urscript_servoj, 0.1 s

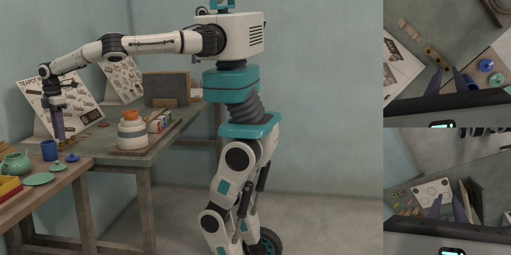R joints 101 84 -83 116 -90 97 -134, 406 -420 235, 21 -5 -98, 26 97 0, 31. L joints 93 40 -120 42 -67 73 -117, 587 454 58, 0 0 -100, -90 43 0, 34. Torso joints 368. Base. Camera -534 1506 496, 44 -85 -29, -90 -44 -6
servoj([1.7631, 1.4655, -1.4498, 2.0197, -1.5700, 1.6942, -2.3354]) # right
rq_move(193) # right
servoj([1.6268, 0.6994, -2.1023, 0.7410, -1.1616, 1.2776, -2.0436]) # left
rq_move(187) # left
set_torso([0.368])
set_base([0.000, 0.000, 0.0000])

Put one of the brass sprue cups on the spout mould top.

servoj([1.7627, 1.4652, -1.4498, 2.0191, -1.5700, 1.6944, -2.3345]) # right
servoj([1.6214, 0.6961, -2.1007, 0.7326, -1.1601, 1.2766, -2.0480]) # left
set_base([0.000, 0.000, 0.0002])
